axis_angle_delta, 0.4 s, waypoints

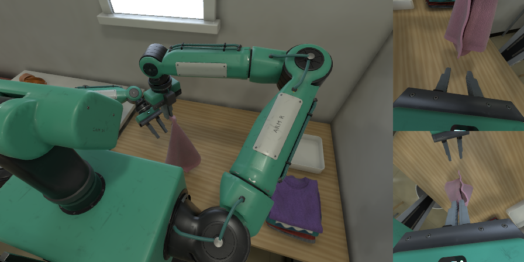R 422 8 357, 0 -1 -100, 86 -50 1, 4. L 486 103 147, -38 -67 -64, -87 49 1, 35. Base. Camera -28 -255 871, 60 22 -77, 28 -96 -5

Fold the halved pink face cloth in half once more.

right position: 0.0 0.0 0.0; rotation: -0.16 0.13 0.98 0.1; gripper: 0.0
left position: -1.5 -3.0 -0.5; rotation: -0.03 0.09 1.00 1.4
base: 0.0 0.0 0.0
